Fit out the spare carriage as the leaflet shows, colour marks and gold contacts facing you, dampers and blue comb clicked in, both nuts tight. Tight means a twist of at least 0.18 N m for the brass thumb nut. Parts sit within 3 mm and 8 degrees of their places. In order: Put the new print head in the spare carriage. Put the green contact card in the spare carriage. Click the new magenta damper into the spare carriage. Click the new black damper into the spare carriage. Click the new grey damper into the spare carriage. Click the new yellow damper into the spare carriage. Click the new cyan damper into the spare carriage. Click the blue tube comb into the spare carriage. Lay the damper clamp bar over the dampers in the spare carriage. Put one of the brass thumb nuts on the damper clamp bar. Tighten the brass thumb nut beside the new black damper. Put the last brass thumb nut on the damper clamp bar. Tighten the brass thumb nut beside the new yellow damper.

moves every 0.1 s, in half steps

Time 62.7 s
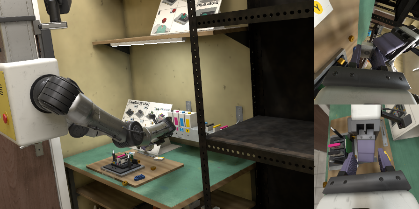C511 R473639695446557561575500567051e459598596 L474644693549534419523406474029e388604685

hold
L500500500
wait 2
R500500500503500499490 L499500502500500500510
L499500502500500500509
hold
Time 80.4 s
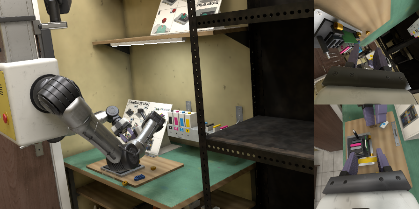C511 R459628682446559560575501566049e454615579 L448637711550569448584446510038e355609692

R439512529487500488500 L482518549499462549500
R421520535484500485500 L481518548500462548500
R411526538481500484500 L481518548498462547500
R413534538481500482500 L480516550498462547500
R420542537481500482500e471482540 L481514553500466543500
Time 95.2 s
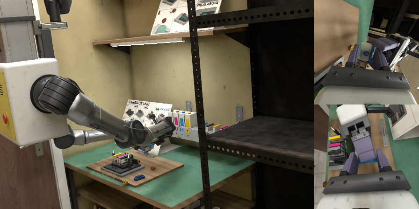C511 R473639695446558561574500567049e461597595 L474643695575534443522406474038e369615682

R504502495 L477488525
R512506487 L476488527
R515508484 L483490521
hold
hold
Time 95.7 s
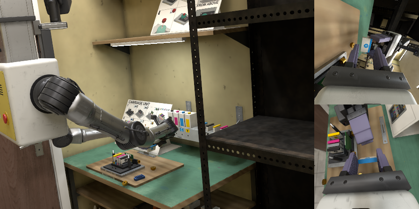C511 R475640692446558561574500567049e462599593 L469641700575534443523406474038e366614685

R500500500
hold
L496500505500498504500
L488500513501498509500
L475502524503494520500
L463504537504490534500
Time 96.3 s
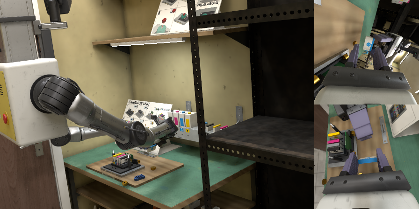C511 R475640692446558561574500567049e462598593 L466642704572543446534410474038e363613687

R494494500 L456506545504488545500
R485482500499500497500 L453504546503486551500
R466468499495500496500 L454502544504484553500
R444456501490500492500e495526476 L452504545505484556500
R419456502487500488500 L452504545505486556500
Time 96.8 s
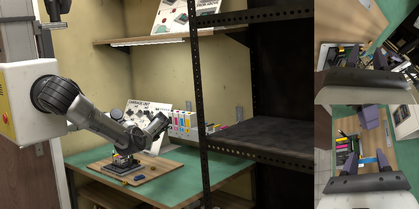C511 R466632692449564558575499566049e461603589 L453643716550575456575438479038e357603698

R407462501486500488500 L452502545505486556500
R399480500482500486500 L452502545505484556500
R396500501482500486500 L450502544505484556500
R402524502484500487500 L450500544504486553500
R416548500484500487500 L450498544504488549500
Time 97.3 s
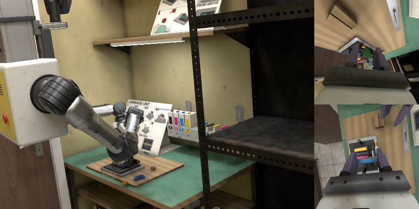C511 R439633693458578547575500566049e453608590 L440643728512593464598483490038e362593704

R436564498487500488500 L456498538504490538500e523470513
R464566498492500493500 L467500528503492525500e513478510
R483556500 L481500516501496513500e507488505
R496534500
R500518500
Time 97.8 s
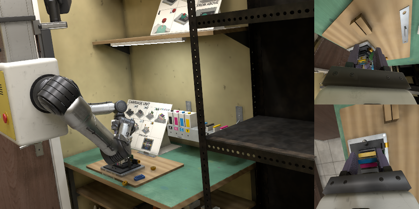C511 R432646693462582543575500566049e446610591 L434643733498594466600500495038e365588706

hold
hold
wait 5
R501500498
R501502498498500499500
R501506498
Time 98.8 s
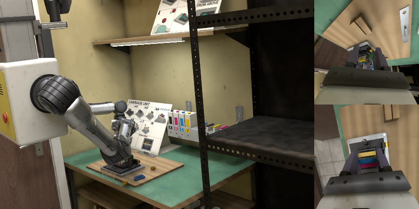C511 R432646692462582543575500566049e446611591 L434643733498594466600500494038e365588706

R500508500
R500510500
R500512500
R500512500
R500510500
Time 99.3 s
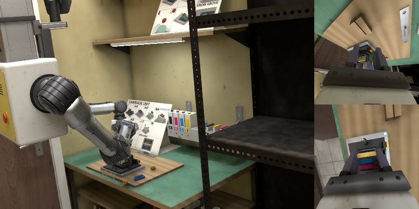C511 R432649692462582543575500566049e445611591 L434643733498594466600500494038e365588706

R501512498
R501518498
R501520498
hold
hold
R501510498
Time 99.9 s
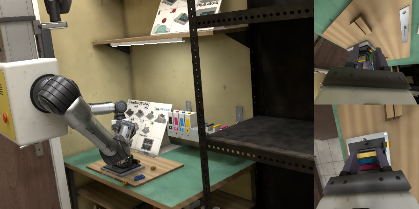C511 R432649692462582543575500566049e445611591 L434643733498594466600500494038e365588706

R501502498501500498513
R501500498
hold
hold
hold
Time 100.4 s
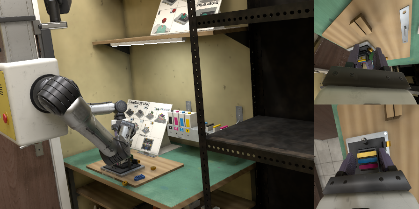C511 R432649692462582543575500566062e445611591 L434643733498594466600500494038e365588706

hold
hold
hold
R502490501
R507480499e513496499
R522468494502504501500e525498493
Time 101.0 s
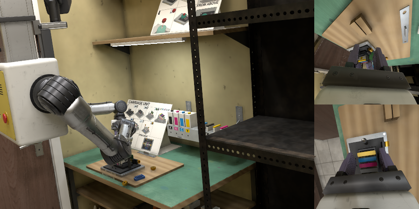C511 R433646692463582543575500566062e446611591 L434643733498594466600500494038e365588706

R541462489502506501500
R564462481503510503500
R581468477505514504500
R591478472506516502500
R596484472506516502500
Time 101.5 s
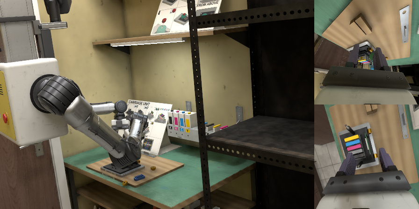C511 R453638686466580550582499557062e456612583 L434643733498594466600500494038e365588706

R596490472505516504500
R597492472507516505500
R598496471507516503500e539496466
R598498471506516502500
R598500471506518502500
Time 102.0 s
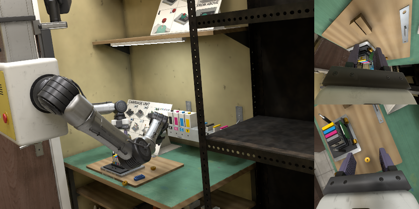C511 R479636678472575559590499544062e466611575 L434643733499594466600500494038e365588706

R597502472506518502500
R596504472506516502500
R596506470506514502500
R591508472506512502500
R581510475504510501500
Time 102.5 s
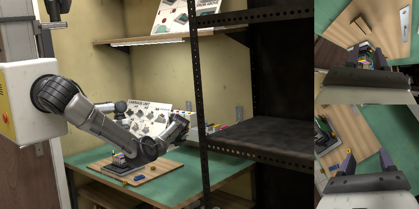C511 R505638671478572566595500531062e473608570 L434643733498594466600500494038e365588706

R561510482502508501500
R539506488
R517502494
hold
hold
R497502501 L497500501
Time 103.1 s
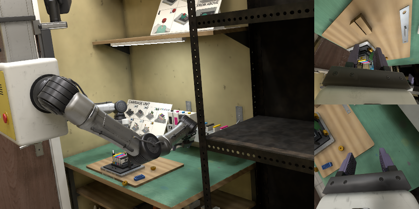C511 R512639668480571567596500529062e475606570 L434643733498594466600500494038e365588706

R495502507 L492500503 B501499498
R487500516500498500500 L482500508500498500500 B501497494
R482498527500496500500 L472500515500494500500 B500496490
R474500533500494500500 L463502517500494500500 B500495486
R466500540500492500500 L452500522500494500500 B501494483
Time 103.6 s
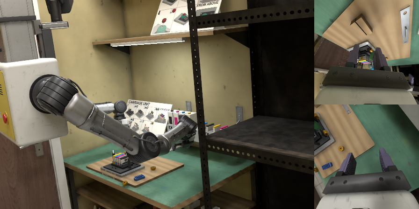C511 R512639669480571567596500529062e475605570 L433643733498594466600500495038e365588707

R465500549500492500500 L448500527500492500500 B501493480
R465500550500492500500 L446500528500492500500 B501492479
R461500549500492500500 L443500524499492502500 B501492479
R462498547500492500500 L445500525500492500500 B501493480
R465500544500494500500 L449500525500492500500 B501494482
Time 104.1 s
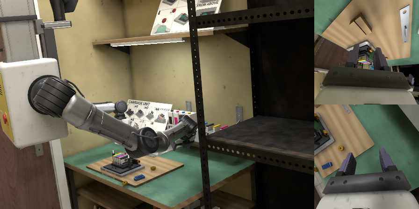C511 R512639668480571567596500529062e474600571 L434643733498594466600500494038e365588707

R470500537500494500500 L456500523500494500500 B501494484
R475500529500494500500 L465500516500496500500 B501495487
R485500520 L477500510500496500500 B501497490
R493500512 L486500507
hold
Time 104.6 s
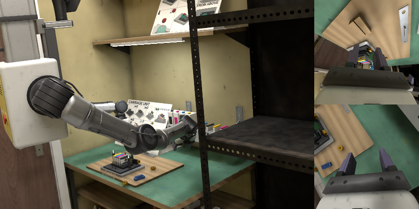C511 R512639668480571568596500528062e473597572 L434643733498594466600500494038e366586707

hold
hold
R500500500
hold
hold
L504498484501506498500
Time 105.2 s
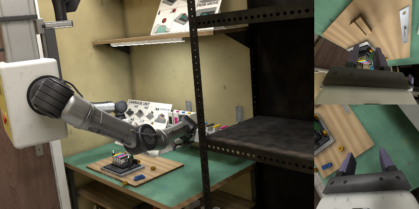C511 R512639669480571568596500528062e473597572 L434643733498594466600500494038e366586707

L510494465502516494528
L518492440504534489500
L524490419506552485500
L531492402508570480500
L533494397508582475500
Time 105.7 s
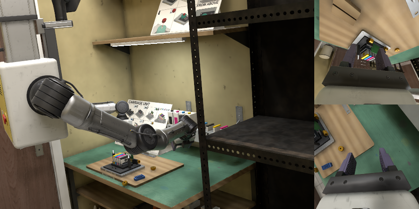C511 R512639669480571567596500528062e473597572 L439641716497596472590490457057e362588707

L532498394508588475500
L531500396509592478500
L531504396510594480500
L533506397509592482500
L533510397509594482500
